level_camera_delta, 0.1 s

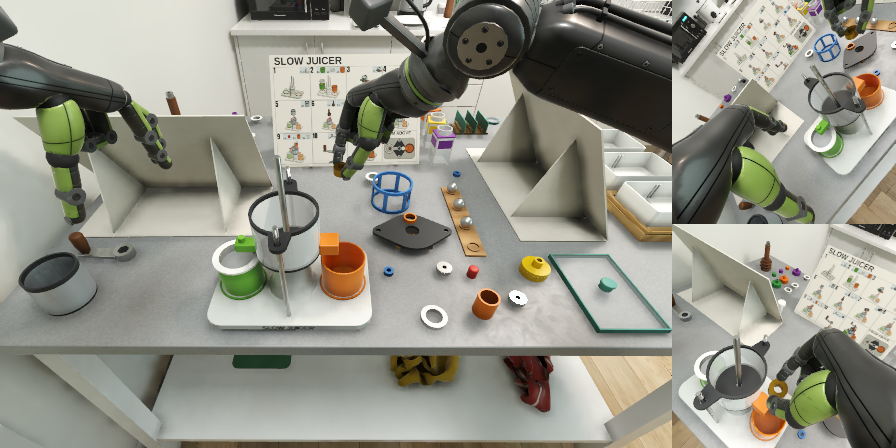R 10 231 389, -38 92 -13, -31 0 95, 10, tips 16 28 124, 16 61 126, 7 44 67, -10 41 60, -22 40 54. L -224 195 292, -1 100 0, -34 -1 -94, 95, tips 15 9 124, 23 -98 127, 7 -104 126, -10 -40 66, -21 -39 60. Base. Head 0 41. Camera 1335, 0 66 75, 100 0 0

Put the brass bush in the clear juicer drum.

R461474508500498500491t500505499i501495499m500500500r500500501l501500501 L500500500500500500501t500500501i500496499m500500500r500500500l500500500 B500500500
